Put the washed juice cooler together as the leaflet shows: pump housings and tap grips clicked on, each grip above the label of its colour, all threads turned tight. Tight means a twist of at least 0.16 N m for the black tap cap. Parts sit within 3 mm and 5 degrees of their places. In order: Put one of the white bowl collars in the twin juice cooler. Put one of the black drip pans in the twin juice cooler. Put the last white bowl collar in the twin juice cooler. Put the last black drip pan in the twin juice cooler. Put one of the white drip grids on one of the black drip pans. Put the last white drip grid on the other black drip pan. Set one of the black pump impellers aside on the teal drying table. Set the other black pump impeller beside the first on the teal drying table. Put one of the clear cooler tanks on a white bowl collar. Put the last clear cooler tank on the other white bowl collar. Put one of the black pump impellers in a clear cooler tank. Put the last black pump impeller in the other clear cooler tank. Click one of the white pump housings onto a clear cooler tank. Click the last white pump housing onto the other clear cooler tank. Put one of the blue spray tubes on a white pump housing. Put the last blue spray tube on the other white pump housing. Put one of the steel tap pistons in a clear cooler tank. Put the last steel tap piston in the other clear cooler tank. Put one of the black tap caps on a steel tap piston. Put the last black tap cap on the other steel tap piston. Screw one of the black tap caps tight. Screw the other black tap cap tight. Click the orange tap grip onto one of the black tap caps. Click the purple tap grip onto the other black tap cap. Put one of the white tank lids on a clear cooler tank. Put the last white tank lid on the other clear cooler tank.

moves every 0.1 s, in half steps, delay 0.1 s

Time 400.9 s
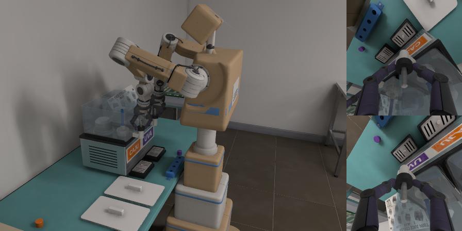C521 R480647628488596525411501454034t500474646i500524646e499547651 L465647584488596525411500454034t500525646i500475647e456542531

Rt500507498i500491498 Lt500497499i500506498
R502498499498496501500t500503499i500497499 L502498499500496500500t500499500i500502500
R502498499498488501500t500499500i500501500 L502498499500488500500t500501500i500499500
R503498500500462500500t500497500i500503500 L503498500500462500500t500503500i500497500
R504498502500432500500i500503500e506484521 L504498502500432500500t500504500e518494552
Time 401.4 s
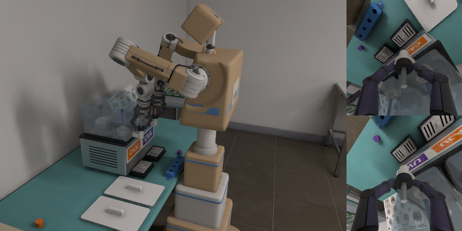C521 R480647628486596524413500450036t500473646i500525646e499547651 L465647584487596524413501451036t500526646i500473647e456542532

R504498505500408500500 L507496505500408500500t500503500
R505496506500392500500 L505496506498392501500i500499500
R505498506500384500500 L505498506498382501500e534508575
R504498505500384500500 L505498506500384500500e533510564
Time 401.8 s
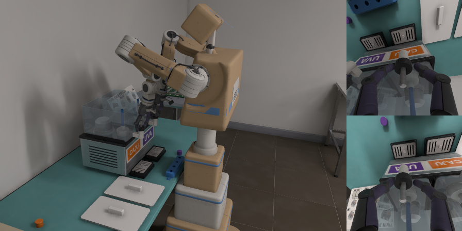C521 R480647628475596512459501409042t500470646i500528646e501543659 L465647584475596512459501409043t500530646i500470647e461541545

R502496503500396500500i500501500 L504496505500396500500
R502496503498418501500e525502570 L501496502500416500500
R503498500500450500500i500501500 L502498499500450500500
R502498499500482500500t500499500 L502498499501482502500
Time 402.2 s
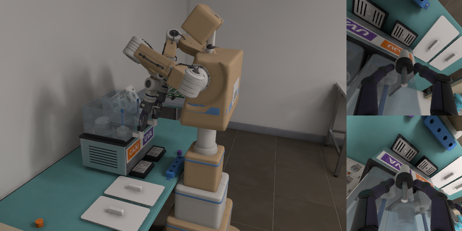C521 R481647629473596491532500405042t500470646i500529646e506543675 L465647585474596491533500406043t500530646i500470647e466544555

Ri500501500 L502498496
R502496496500500500500
Rt500505500i500496500 Lt500495500i500505500
hold
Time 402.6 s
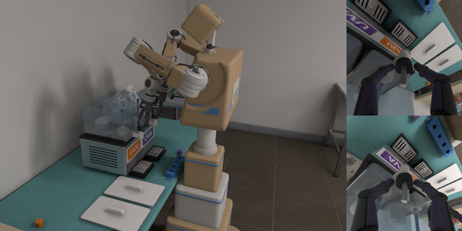C521 R481647628474596489540500408044t500470646i500529646e507543676 L465647585475596490540501408043t500530646i500470647e466544556

R502498499t500505500 L502498499i500505500
Rt500501500i500496500 Lt500499500i500502500
Rt500507498i500491498 Lt500492498i500512497
Rt500514496i500481494 Lt500485495i500522492
Rt500520493i500473490 Lt500481493i500528489
